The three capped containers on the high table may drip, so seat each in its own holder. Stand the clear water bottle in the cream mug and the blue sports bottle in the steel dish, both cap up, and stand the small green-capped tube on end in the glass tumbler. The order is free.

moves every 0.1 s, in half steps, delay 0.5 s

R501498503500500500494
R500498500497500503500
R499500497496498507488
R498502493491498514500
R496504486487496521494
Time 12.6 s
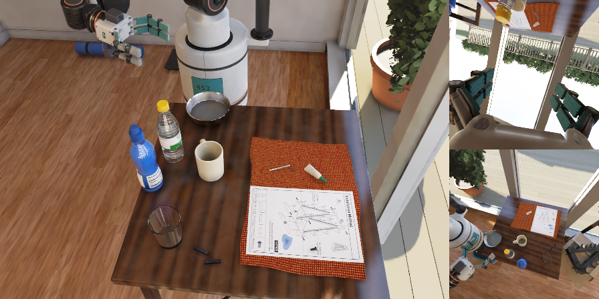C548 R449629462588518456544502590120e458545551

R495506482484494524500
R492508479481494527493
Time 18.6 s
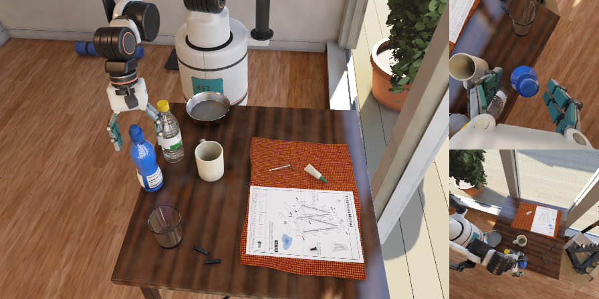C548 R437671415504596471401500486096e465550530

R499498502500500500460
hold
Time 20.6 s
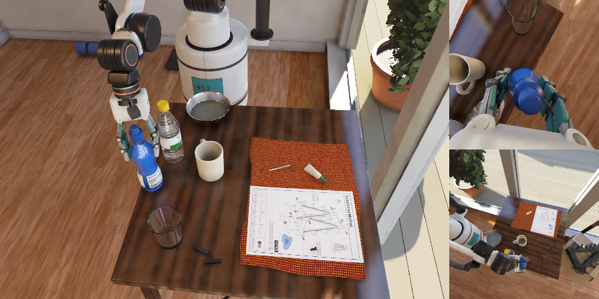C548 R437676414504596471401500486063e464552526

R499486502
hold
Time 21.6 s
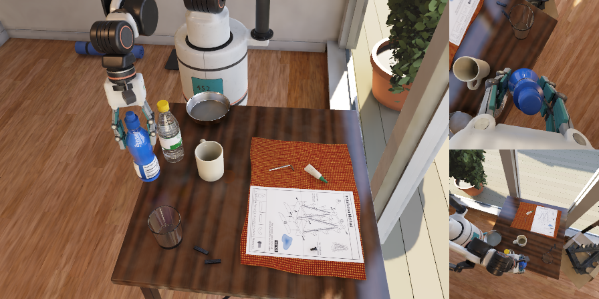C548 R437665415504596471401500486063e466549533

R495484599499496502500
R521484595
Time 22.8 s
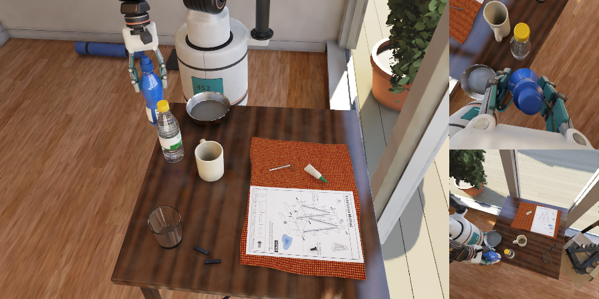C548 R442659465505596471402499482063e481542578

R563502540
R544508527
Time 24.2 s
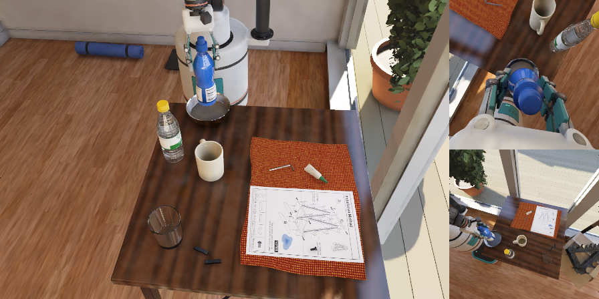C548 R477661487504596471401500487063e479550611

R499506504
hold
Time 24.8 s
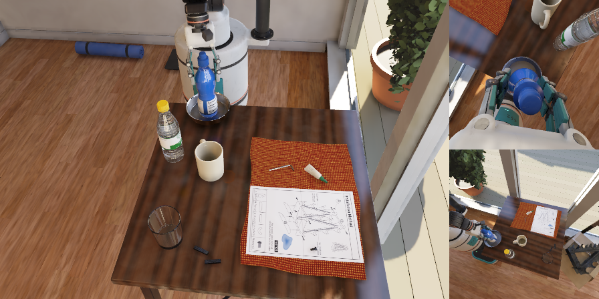C548 R477673486504596471401500487063e478546599

hold
hold
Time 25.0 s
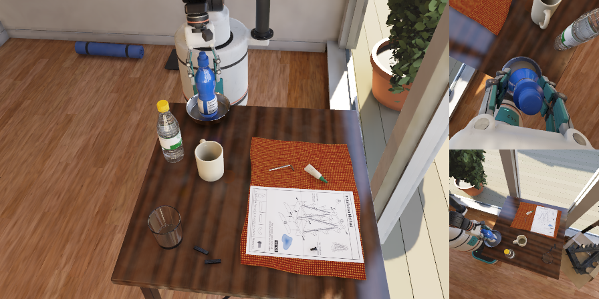C548 R477673486504596471401500487063e478546599

hold
hold
R499496504
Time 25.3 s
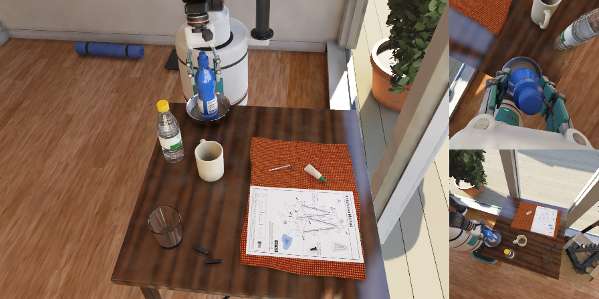C548 R477673486504596471401500487068e478546599

R499490504e501492503
R499476502e500478500
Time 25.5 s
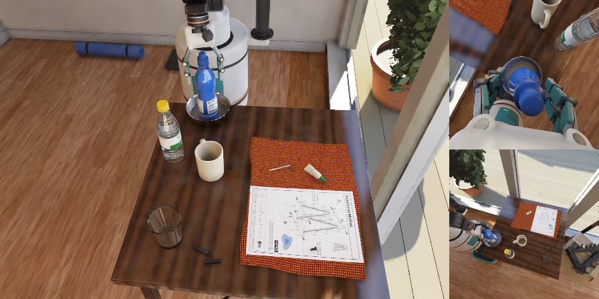C548 R477673486504596471401500487091e478546599

R497462501e501464498
R497454501e501460504
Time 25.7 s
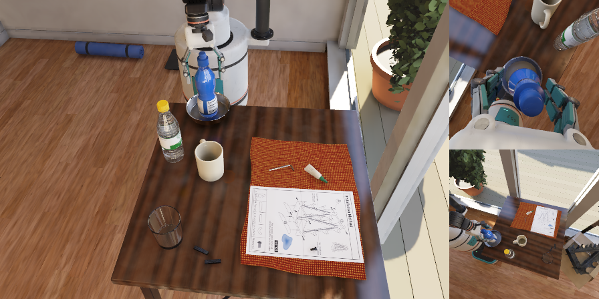C548 R477673486504596471401500487090e478546599

R499448502e500462513
R499450504e501464511
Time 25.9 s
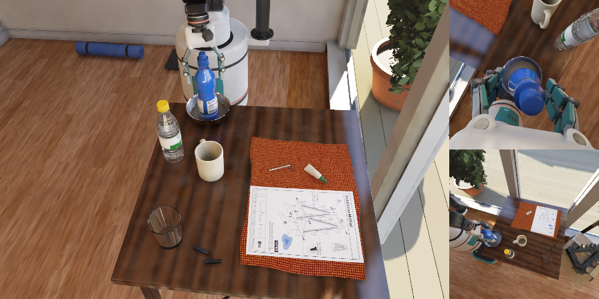C548 R477673486504596471401500487090e478546599

R499456504e501462504
R499460502e501460498
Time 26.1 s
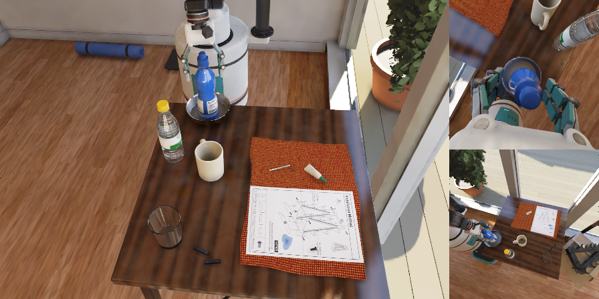C548 R477669486504596471401500487090e478544599

R499460502e499458496
R499458502e500458500
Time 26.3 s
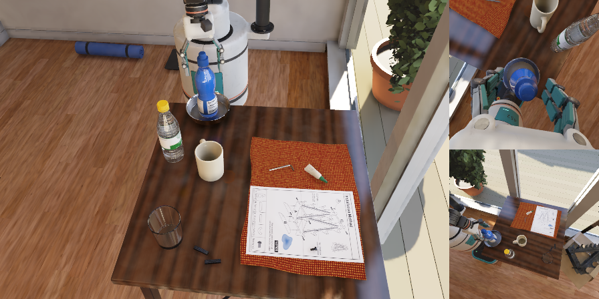C548 R477664486504596471401500487090e479539600

R499458502e501458498
R499458502e501458498
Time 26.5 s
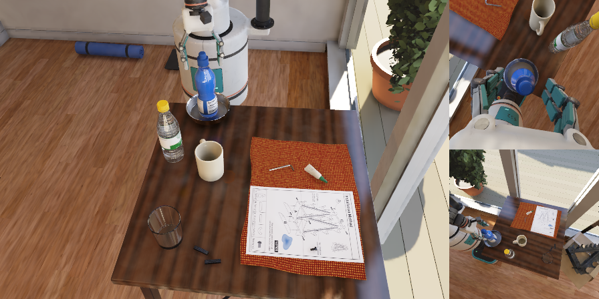C548 R477658486504596471401500487090e479535601

R497462503e500458494
R497472503e499456483
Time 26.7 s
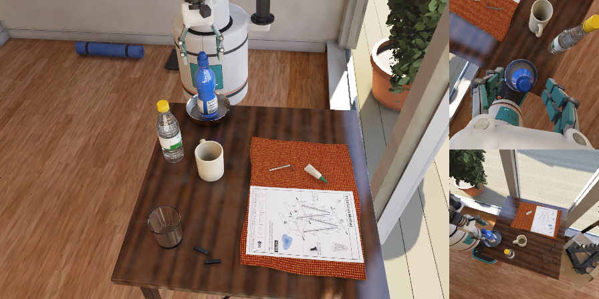C548 R477654486504596471401500487090e479531601

R499486502e498474487
hold
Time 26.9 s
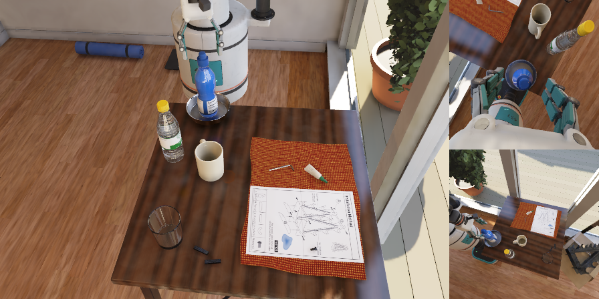C548 R477650486504596471401500487090e478526601

hold
hold
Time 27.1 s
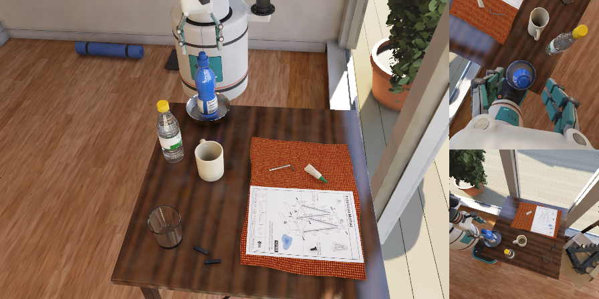C548 R477645486504596471401500487090e478521601

hold
R488488498499500497500
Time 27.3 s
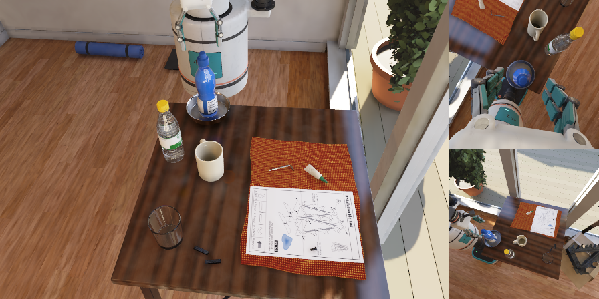C548 R477643486504596471401500487090e479517600

R471482493499502496500
R449488481499504491500
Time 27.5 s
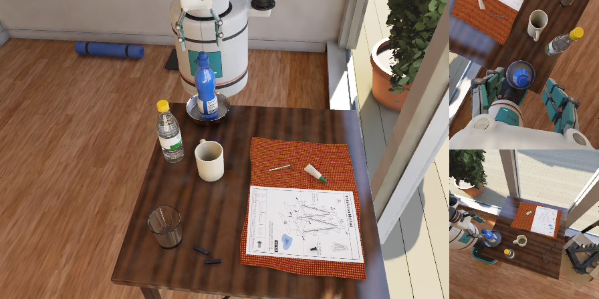C548 R477643486504596471401500487090e478516598

R428496468496504488500
R413506457494504487500
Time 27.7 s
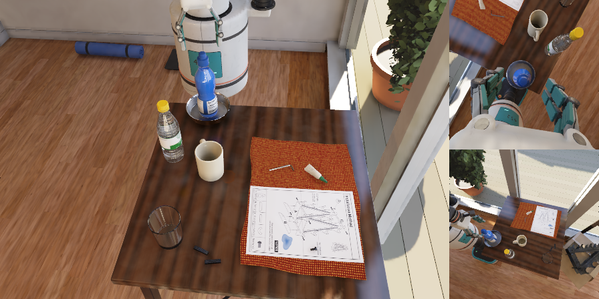C548 R477643486504596471401500487090e478516599

R409514451494502487504
R413524444493498489500
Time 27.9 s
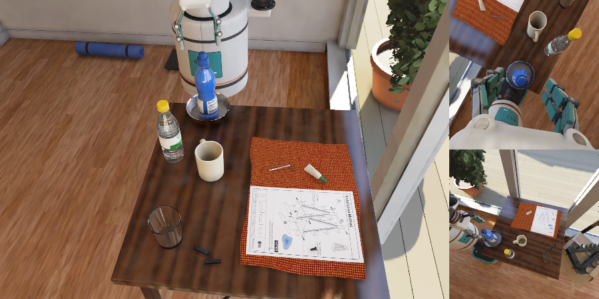C548 R475642486505596471401501487090e479516599

R425534440493494496500
R447536426497488503500
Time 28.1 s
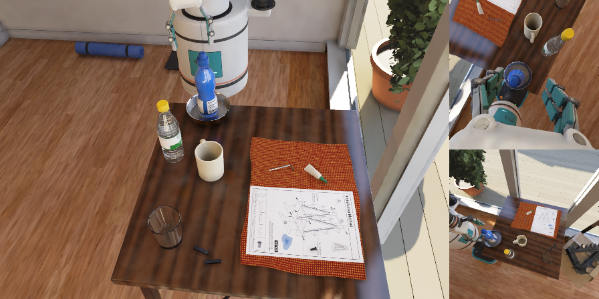C548 R469641483509595470401505488090e482515597

R472534419501482511500
R500524424505480516500
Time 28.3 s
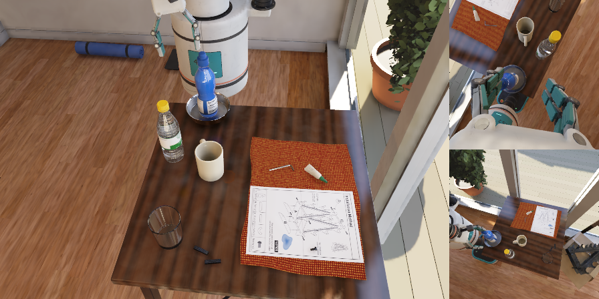C548 R457643476515593467401512489090e481512579

R516512438506482521500
R519508460503486516500
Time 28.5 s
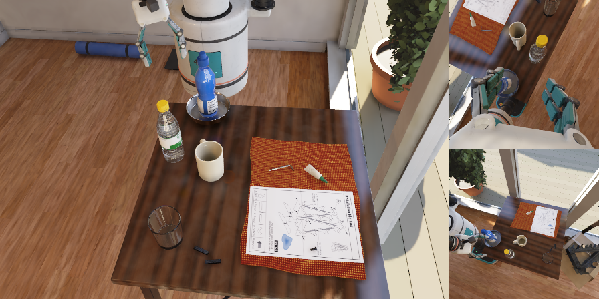C548 R448647469518592464402514486094e475512564

R514506477501490511500
R505502491
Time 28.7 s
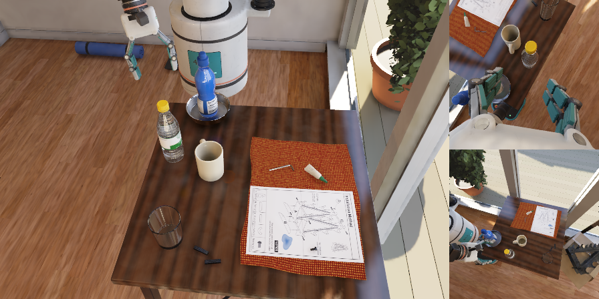C548 R445650461518592465403512481094e471512558

hold
R499498502
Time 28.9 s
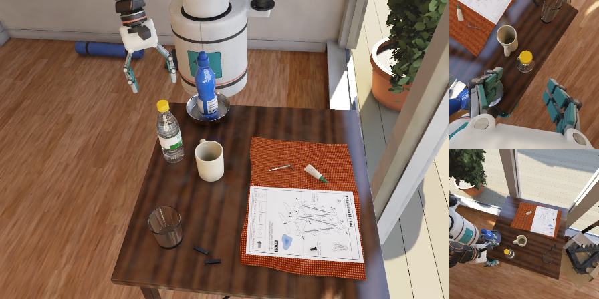C548 R445653453515594469404506474094e468514548

hold
R499500502
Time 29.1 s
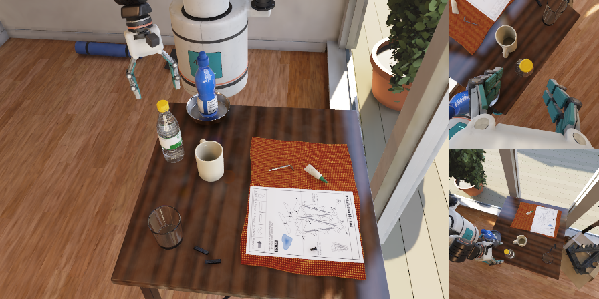C548 R448654449511595470405501469094e468515544

R502510501
R503522497
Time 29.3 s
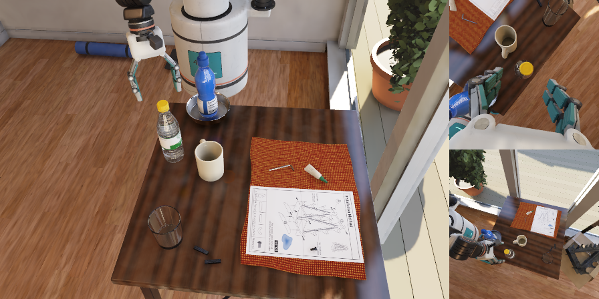C548 R448655448510595470405500468094e468515543

R504540489
R506556483
R509568480
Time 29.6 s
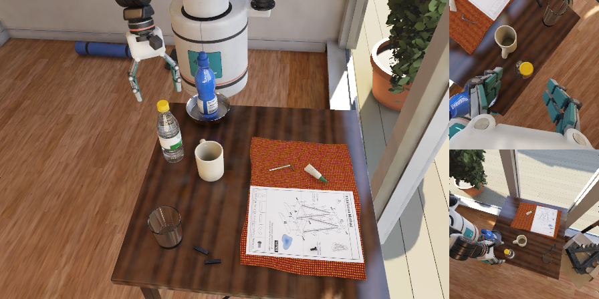C548 R448655448510595470405500468094e468515543

R508570482
R505558485
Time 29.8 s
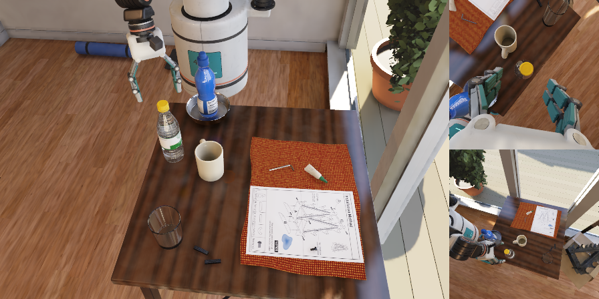C548 R448657448510595470405500468094e467516539

R504542489
R504526495
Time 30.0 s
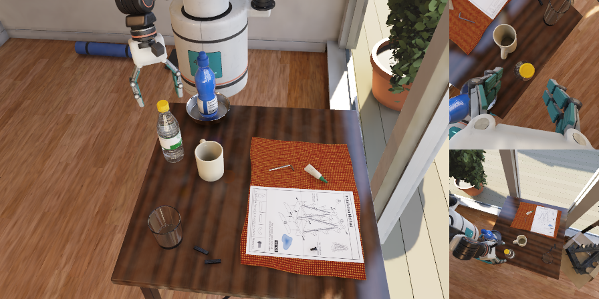C548 R449660446510595470405500468094e466518536

R503516497
hold
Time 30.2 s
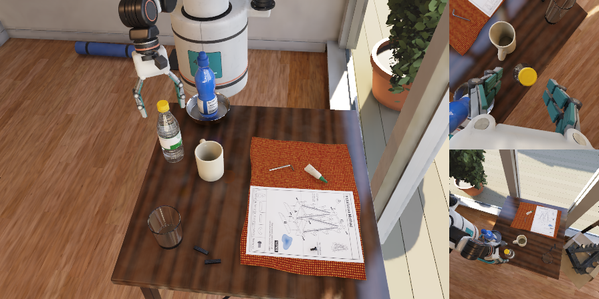C548 R450668444510595470405500468094e464521527

hold
R499496502502500501460
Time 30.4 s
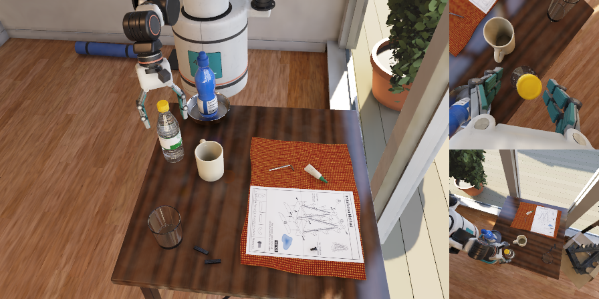C548 R450677441510595470405500468094e461527516

hold
R499498502
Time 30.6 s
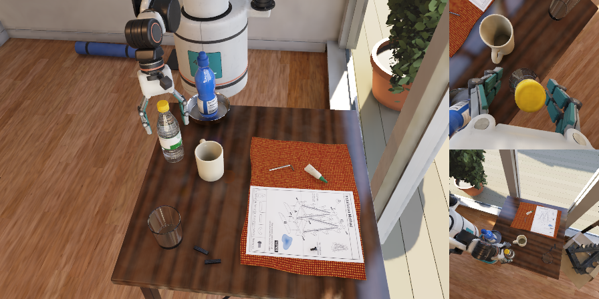C548 R451679441510595470405500468094e461528515

hold
hold
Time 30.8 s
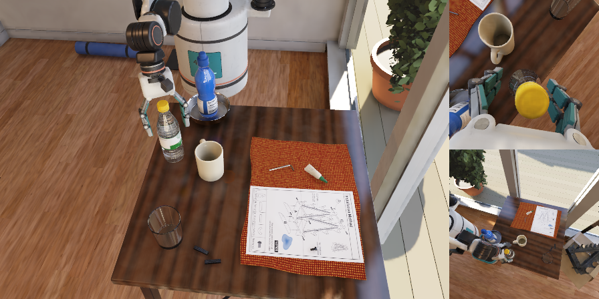C548 R451680440510595470405500468094e461529513

hold
hold
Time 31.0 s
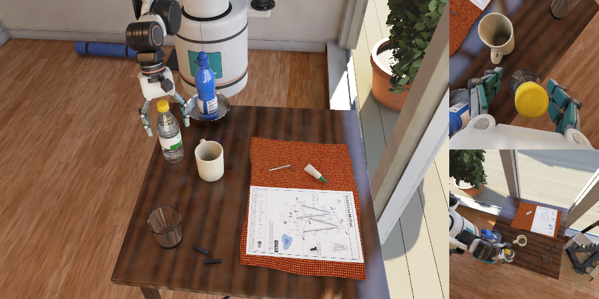C548 R451680440510595471405500468094e461529514

R499498502498500499493
hold
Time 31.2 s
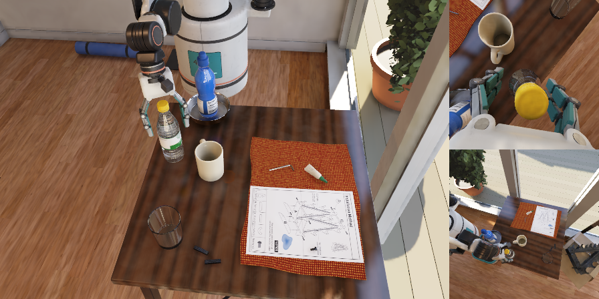C548 R451680440509595471405500468085e461529514

hold
hold
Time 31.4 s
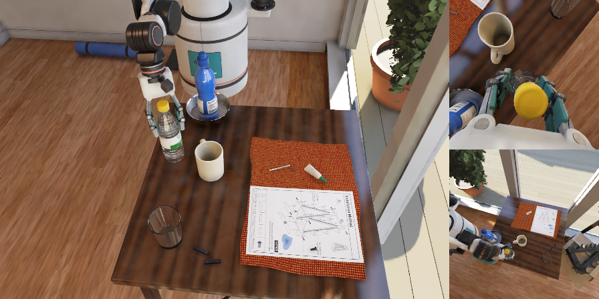C548 R451680440509595471405500468061e461529514

hold
R499476502
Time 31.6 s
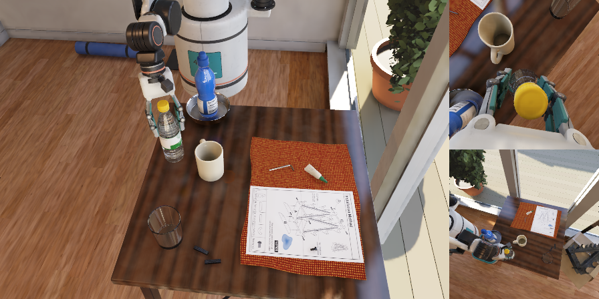C548 R451680440509595471405500468061e461529514

R499454502
R500444506500500500500
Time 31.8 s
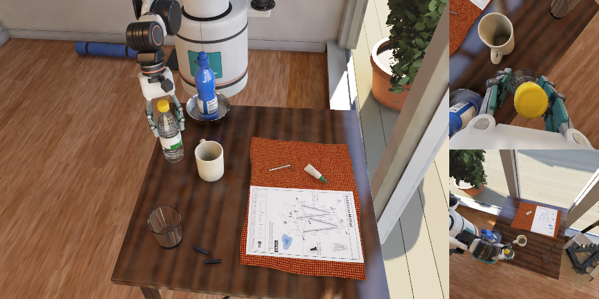C548 R451680440510595470405500468061e461529514

R500444506
R499464502
hold
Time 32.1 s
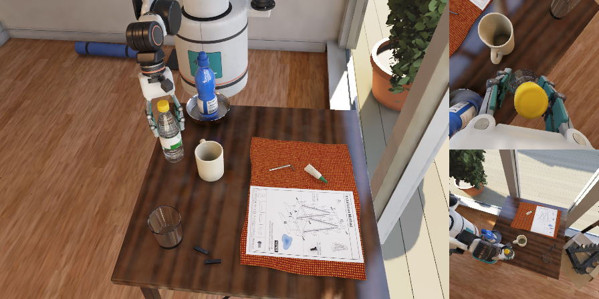C548 R451680440510595470405500468061e461529514

hold
hold
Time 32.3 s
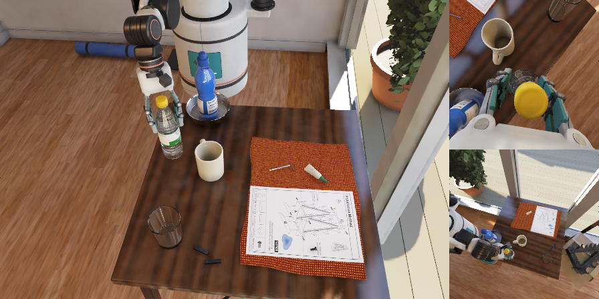C548 R451675440510595471405500468061e462526518

R499478504500502500500
R499460504500504500500
